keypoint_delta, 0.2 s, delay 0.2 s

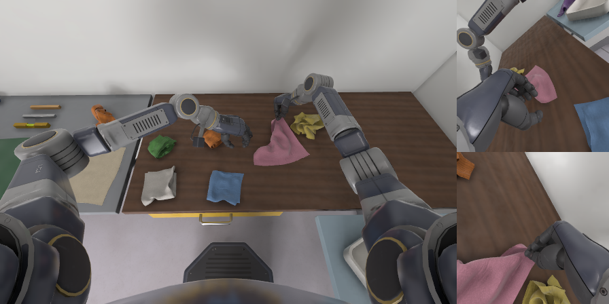R 223 604 561, 7 99 -10, -55 12 83, 0, tips 14 50 122, 22 49 125, 3 53 128, -13 47 122, -27 49 109. L 33 538 372, 20 98 2, -98 20 -8, 28, tips 14 -26 124, 21 -68 125, 4 -69 125, -12 -69 122, -28 -71 109. Base. Head 0 57. Camera 1470, 0 84 54, 100 0 0

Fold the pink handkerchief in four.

R494510509504499494504500494t506532479i497478489m502484491r500501500l500500500 L500500500496501499504499500t500500500i500500500m500500500r500500500l500500500 B500500500
